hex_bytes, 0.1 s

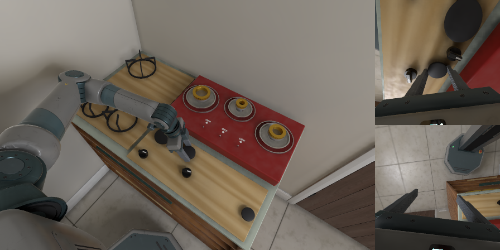R 267 531 -160, 0 100 0, -64 0 77, 128. L 3 798 398, 30 95 -3, 9 0 100, 63. Base. Camera 827, 0 83 56, 100 0 0

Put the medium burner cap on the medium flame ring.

8008008008008008000008008008008008008009BC800800800
